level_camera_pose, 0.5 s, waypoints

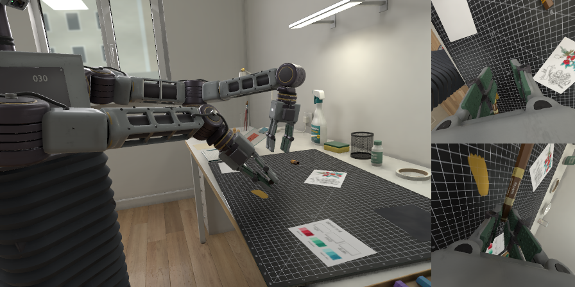R 121 267 689, 69 73 -2, 73 -69 -4, 16. L 193 224 875, -20 98 2, 97 20 14, 40. Camera 346, -2 22 97, 100 8 0
R530567422569573498573431496016 L548556469480598502597520514040

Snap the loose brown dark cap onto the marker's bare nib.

R530567422569573498573431496000 L566564500495600501591504541040
